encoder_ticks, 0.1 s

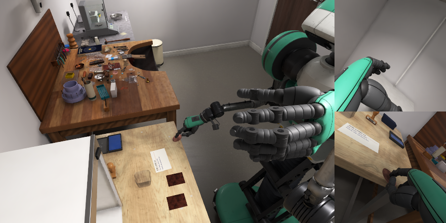R joints -21 10 2 118 -5 -48 20, 406 -270 -5, 22 -4 -98, 96 -19 22, 0, tips 33 78 94, 29 111 121, 5 40 64, -10 37 59, -22 38 55. L joints 57 16 5 126 11 -87 77, 498 267 660, 86 -50 -11, -50 -81 -31, 96, tips 15 12 123, 21 -106 124, 4 -106 125, -13 -107 122, -28 -104 102. Torso joints 392. Camera 645 467 854, -13 -74 -66, -97 22 -5
1804,2157,2066,3390,1991,1506,2272,0,33,78,94,29,111,121,5,40,64,-10,37,59,-22,38,55,2698,2234,2108,3479,2173,1061,2922,96,15,12,123,21,-106,124,4,-106,125,-13,-107,122,-28,-104,102,392

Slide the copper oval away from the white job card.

1826,2189,2052,3386,1998,1475,2298,0,33,78,95,29,106,123,5,40,64,-10,37,59,-22,38,55,2699,2234,2107,3477,2172,1063,2922,96,15,12,123,21,-106,124,4,-106,125,-13,-107,122,-28,-104,102,391
